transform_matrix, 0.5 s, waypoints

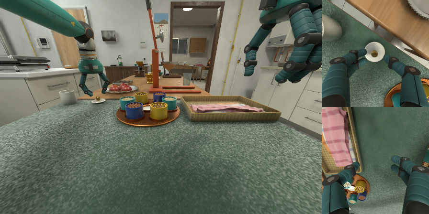R 424 -217 168, 0 0 -100, -100 -1 0, 71, tips 0 -45 145, 12 44 146, -12 44 147. L 700 305 57, 14 7 -99, 49 -87 1, 37, tips 0 27 146, 12 -27 147, -12 -27 146. Base. Head 0 22. Camera 191 0 183, 93 0 -38, 0 -100 0
right matrix: 0.005 -1.000 0.004 0.424 -1.000 -0.005 -0.004 -0.217 0.004 -0.004 -1.000 0.168; gripper: 0.071; thumb: 0.000 -0.045 0.145; index: 0.012 0.044 0.146; middle: -0.012 0.044 0.147
left matrix: 0.857 0.494 0.143 0.700 0.489 -0.869 0.073 0.305 0.161 0.008 -0.987 0.057; gripper: 0.037; thumb: 0.000 0.027 0.146; index: 0.012 -0.027 0.147; middle: -0.012 -0.027 0.146
base: 0.000 0.000 0.000
head: -0.002 0.385

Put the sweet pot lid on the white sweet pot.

right gripper: 0.072
left matrix: 0.857 0.494 0.144 0.700 0.489 -0.869 0.073 0.304 0.161 0.008 -0.987 0.037; gripper: 0.027; thumb: 0.000 0.021 0.145; index: 0.012 -0.021 0.146; middle: -0.012 -0.022 0.146
head: 0.000 0.383
